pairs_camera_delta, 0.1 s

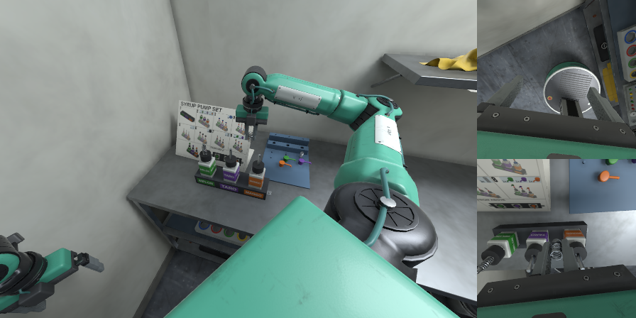R 48 -89 632, 0 71 71, 99 11 -11, 18. L -424 320 403, 0 72 70, 77 -44 46, 110. Base. Head -40 44. Camera 630, 0 -72 -70

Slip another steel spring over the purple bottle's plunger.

R: position x=-48 y=+7 z=-39 rotation rx=-0.1 ry=+0.0 rz=+0.0 grip=-2 | L: position x=+0 y=+0 z=+0 | base forward=+0 left=+0 turn_left=+0.0
